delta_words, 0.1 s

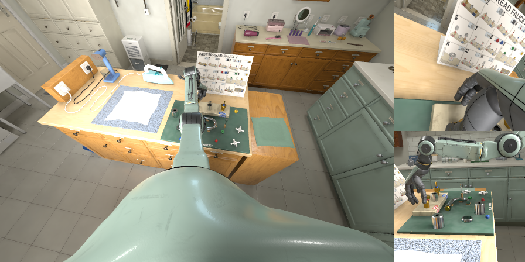R 0 684 746, -13 98 -16, 63 20 75, 50, tips 21 19 149, 31 88 150, 8 89 150, -13 48 77. Camera 762, 0 83 56, 100 0 0

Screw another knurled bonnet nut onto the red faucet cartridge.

R right 13 away 10 tipaway 0 close 5t500504500i500500500m501500500r500500503
